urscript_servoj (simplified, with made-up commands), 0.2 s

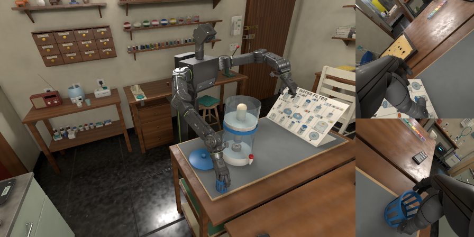R joints 84 42 -118 47 84 -31 40, 677 -438 841, 0 0 -100, 94 -35 0, 71, tips 13 -3 104, 20 81 106, 5 81 105, -8 34 56, -18 33 50. L joints 105 47 -101 88 82 -57 30, 631 210 1064, 0 -1 -100, -97 26 0, 34, tips 13 -7 93, 13 -71 93, 5 -37 62, -8 -34 56, -18 -33 50. Torso joints 723. Base. Camera 1044 -946 1570, -70 50 -52, 61 79 -7
right: servoj([1.4590, 0.7294, -2.0646, 0.8176, 1.4697, -0.5379, 0.7067])
right: rq_move(30)
right: set_thumb([0.013, -0.003, 0.104])
right: set_index([0.020, 0.081, 0.106])
right: set_middle([0.005, 0.081, 0.105])
right: set_ring([-0.008, 0.034, 0.056])
right: set_little([-0.018, 0.033, 0.050])
left: servoj([1.8239, 0.8153, -1.7578, 1.5278, 1.4394, -0.9938, 0.5253])
left: rq_move(147)
left: set_thumb([0.013, -0.007, 0.093])
left: set_index([0.013, -0.071, 0.093])
left: set_middle([0.005, -0.037, 0.062])
left: set_ring([-0.008, -0.034, 0.056])
left: set_little([-0.018, -0.033, 0.050])
set_torso([0.723])
set_base([0.000, 0.000, 0.0000])

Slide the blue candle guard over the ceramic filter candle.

right: servoj([1.4607, 0.7288, -2.0640, 0.8184, 1.4689, -0.5401, 0.7076])
right: rq_move(31)
right: set_thumb([0.013, -0.003, 0.105])
right: set_index([0.020, 0.080, 0.106])
right: set_ring([-0.009, 0.034, 0.056])
left: rq_move(146)
left: set_index([0.013, -0.072, 0.093])
left: set_ring([-0.008, -0.034, 0.055])
left: set_little([-0.018, -0.032, 0.050])
set_base([0.000, 0.000, -0.0005])
